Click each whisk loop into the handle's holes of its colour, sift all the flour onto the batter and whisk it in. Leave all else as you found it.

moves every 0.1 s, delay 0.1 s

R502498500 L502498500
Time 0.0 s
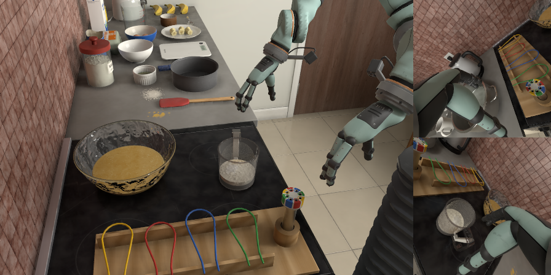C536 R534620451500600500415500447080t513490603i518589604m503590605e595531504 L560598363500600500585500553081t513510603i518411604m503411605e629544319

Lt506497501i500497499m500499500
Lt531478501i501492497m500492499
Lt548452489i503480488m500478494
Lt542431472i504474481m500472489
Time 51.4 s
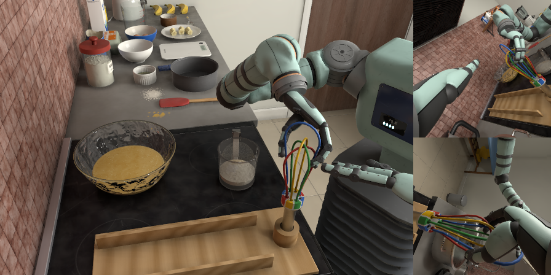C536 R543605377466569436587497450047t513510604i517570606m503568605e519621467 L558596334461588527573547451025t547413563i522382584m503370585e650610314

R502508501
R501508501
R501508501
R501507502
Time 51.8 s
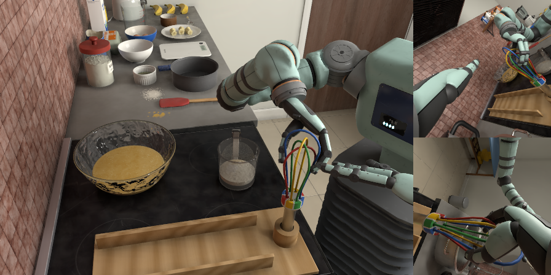C536 R544610377467571437587498451047t513510604i517570606m503568605e520623467 L558596334461588527573547451025t547413563i522382584m503370585e650610314

hold
R501499501
hold
hold
Rt499503500i500497500
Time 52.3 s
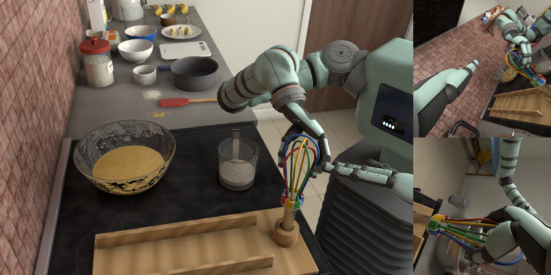C536 R544612377467571437587497451047t513510604i517570606m503568605e520625468 L558596334461588527573547451025t547413563i522382584m503370585e650610314

Rt500501500i500499500
Rt500499500i500501500m500501500
Rt501499500i500501500m500502500
Rt500498500i500502500m500503500
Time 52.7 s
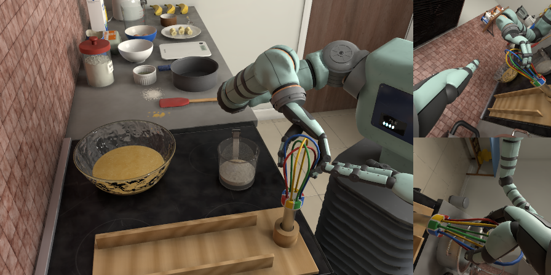C536 R544612377467571437587497451048t512509604i517571606m503569605e520625468 L558596334461588527573547451025t547413563i522382584m503370585e650610314

Rt500497500i500503500m500503500
Rt500494500i500506500m500506500
Rt500493500i500506500m500508500
hold
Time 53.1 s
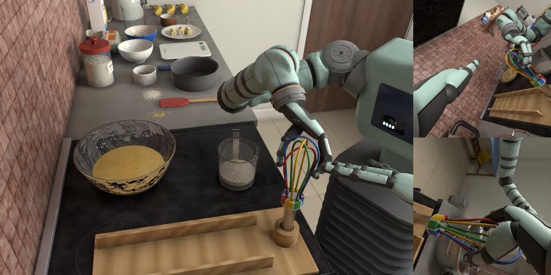C536 R544612377467571437587497451058t512505604i518576606m503574605e520625468 L558596334461588527573547451025t547413563i522382584m503370585e650610314

Ri500501500
R502497502t500497500i500502500m500502500
R505489510t500497500m500503500
R509481519501501499500t500497500i500502500e496487507 L500499503
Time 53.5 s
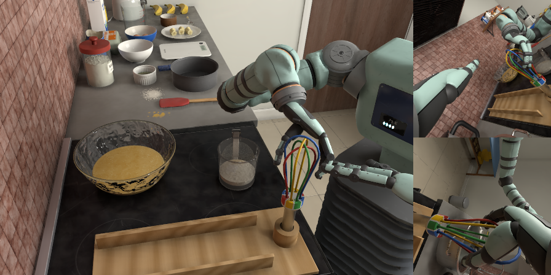C536 R544611378467571437587497452067t512500604i518580606m503579605e520625468 L558596334461588527573547451025t547413563i522382584m503370585e650610314

R512479527506502496500t501497500i500503500m500503500 L496500513
R511483533512504492500 L491502524
R504498543520510485500 L484503537500500500500
R495515550527515480500 L477504548
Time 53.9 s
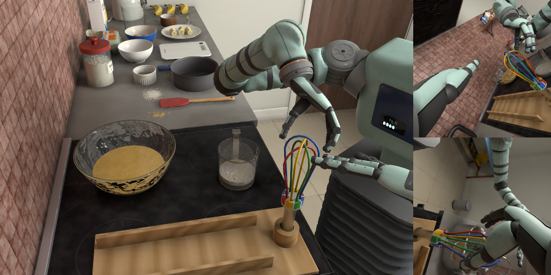C536 R549604391471580448584496446074t513496604i518583606m503582605e517615474 L555597341461588527573547451025t547413563i522382584m503370585e648610314

R483524547525520478500 L474504555
R474527538519523480500 L474504557
R476521525512520485500 L476505554
R484511512507515490500 L479506548
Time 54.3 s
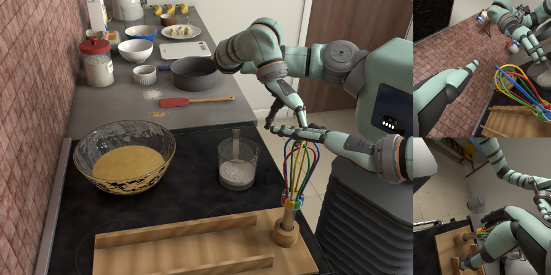C536 R541615410488598483563494422074t513496604i518583606m503582605e518608494 L544599364461588526574547451025t547413563i522382584m503370585e637610318

R493504504503509495500 L485508535
L492509520
R502498499501500500500 L498505509
R502498499
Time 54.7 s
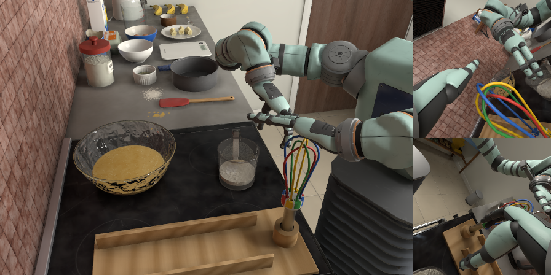C536 R538618412494599488553493416074t513496604i518583606m503582605e519608500 L537603377461588526573547451025t547413563i522382584m503370585e627610323

hold
hold
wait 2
L501499499
hold
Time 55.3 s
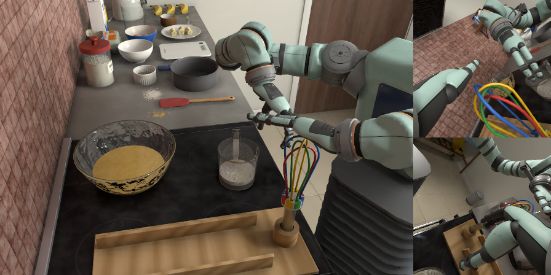C536 R538618412494599489554494416074t513496604i518583606m503582605e519608499 L537604378461588527573547451025t547413563i522382584m503370585e627611323

L502499499
hold
hold
hold
L501503502
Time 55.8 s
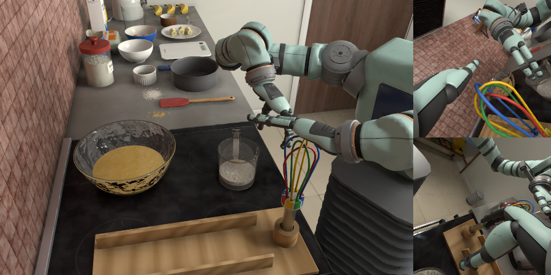C536 R538618412494599489554494416074t513496604i518583606m503582605e519608499 L537604377461588527573547451025t547413563i522382584m503370585e627611323

L501507503
L500509502
L499510500
L499511498
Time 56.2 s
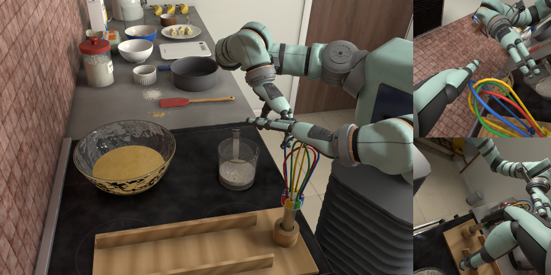C536 R538618412494599489554494416074t513496604i518583606m503582605e519608499 L537607378461588527573547451025t547413563i522382584m503370585e627613323

R501499499 L499512498t499499500e499513502
L499508499
L499503499
L499492499t500500499
